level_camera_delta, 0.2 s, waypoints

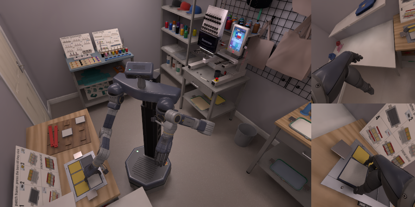R -436 1180 583, -6 99 10, -85 0 -53, 57, tips 14 -3 125, 15 93 125, 6 45 63, -10 43 56, -22 42 51. L 29 860 555, 0 100 0, 43 0 90, 96, tips 15 12 123, 21 -106 124, 4 -106 125, -12 -107 122, -28 -104 102. Base. Camera 1203, 0 65 76, 100 0 0

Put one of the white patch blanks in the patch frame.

R500500500500500500504t500497500i500503500m500500500r500500500l501499500 L499500500500500500500 B500500500
